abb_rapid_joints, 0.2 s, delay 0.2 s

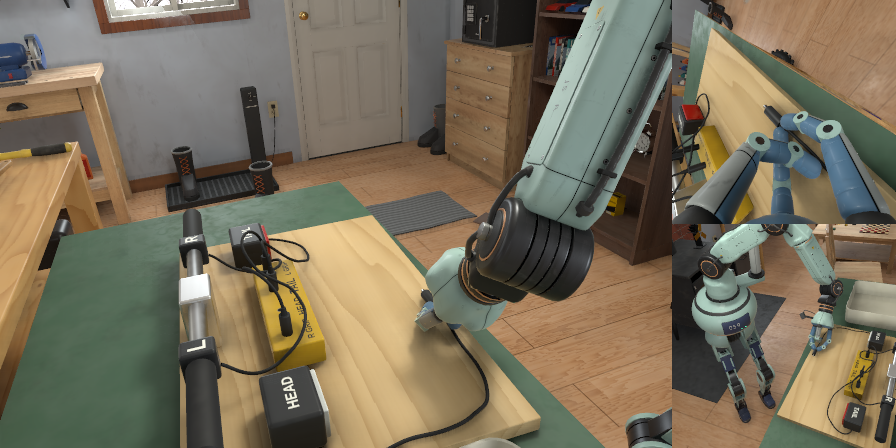R joints -42 46 100 -63 58 -33, 459 198 34, 40 -58 -71, -39 59 -70, 14, tips 0 28 102, 8 0 144, -9 1 144. Torso joints 288. Base. Camera 383 753 440, 32 -84 -45, -95 -31 -8
MoveAbsJ [-41.5,46.0,100.4,-62.9,57.8,-32.7], vmax, fine, tool0;
g_MoveTo 14.4;
Set_thumb [0.0,28.5,102.0];
Set_index [8.0,-0.2,144.0];
Set_middle [-9.1,0.7,143.9];
Set_torso [288.0];
Set_base [0.0,0.0,0.0];

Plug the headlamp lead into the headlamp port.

MoveAbsJ [-41.5,45.4,100.6,-62.7,58.0,-33.1], vmax, fine, tool0;
g_MoveTo 0.0;
Set_thumb [0.0,28.5,102.9];
Set_index [-5.8,-0.7,137.2];
Set_middle [4.1,0.1,137.5];
Set_base [0.0,0.1,0.0];
